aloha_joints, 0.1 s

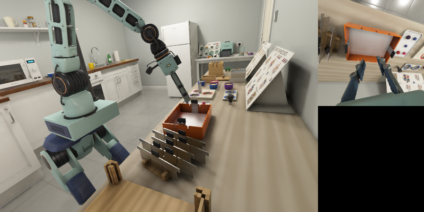R joints -7 10 21 123 -4 25 -2, 462 227 150, 35 21 -91, -53 85 0, 43. Torso joints 267. Base. Camera 715 -364 366, -52 77 -37, 85 51 -13
[-0.130, 0.167, 0.361, 2.139, -0.064, 0.429, -0.030, 0.31, 0.267, 0.000, 0.000, 0.000]

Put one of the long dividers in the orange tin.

[0.110, 0.156, 0.456, 2.159, 0.175, 0.467, -0.537, 0.31, 0.267, 0.000, 0.000, 0.000]
